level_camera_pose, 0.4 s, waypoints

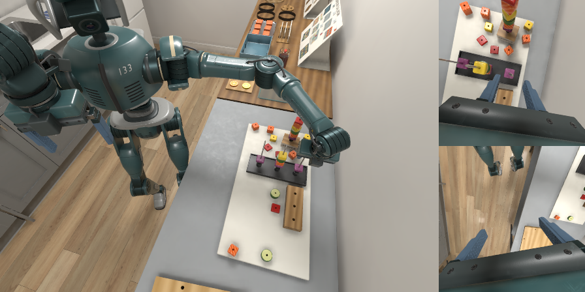R -307 367 275, 0 100 0, 98 0 18, 110. L 300 625 394, 10 93 36, 96 1 -28, 48. Base. Camera 1659, -1 81 58, 100 1 0
R423592319500600500598500518110 L575656348510593536596501472048 B500500500

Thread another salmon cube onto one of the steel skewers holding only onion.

L585649367504594534599500488034
